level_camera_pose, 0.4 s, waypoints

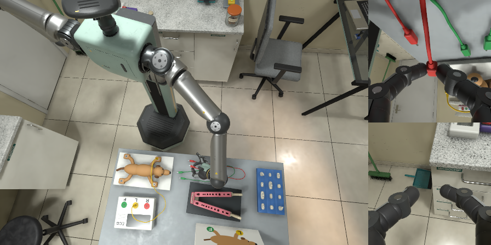R -740 1008 1083, -8 53 85, 99 -1 11, 23, tips 0 -21 145, 23 103 129, 0 19 147, -23 102 129. L 12 1188 124, -55 77 32, -49 1 -87, 8, tips 0 16 144, 23 -80 145, 0 -10 146, -23 -78 145. Base. Camera 1263, -4 94 33, 100 4 0
R315752521492553585599499511023t500500500i500500500m500500500r500500500 L503797281445577532451501413008t500500500i500500500m500500500r500500500 B500500500

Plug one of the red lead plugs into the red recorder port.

Ri500501500 L500792279454583532445502417000t500490496m500514494r500501500
